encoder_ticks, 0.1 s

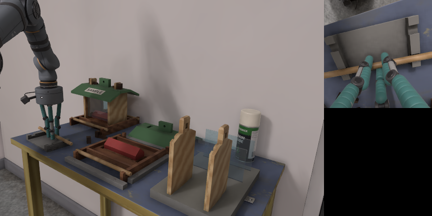R joints 15 -77 56 88 -12 42 2, 408 335 1, 1 0 -100, -77 64 -1, 20. Torso joints 847. Base. Camera 295 -697 385, 51 82 -26, 86 -51 5
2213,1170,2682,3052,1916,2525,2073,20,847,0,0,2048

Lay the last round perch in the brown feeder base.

2213,1171,2676,3054,1914,2530,2071,10,847,0,0,2048
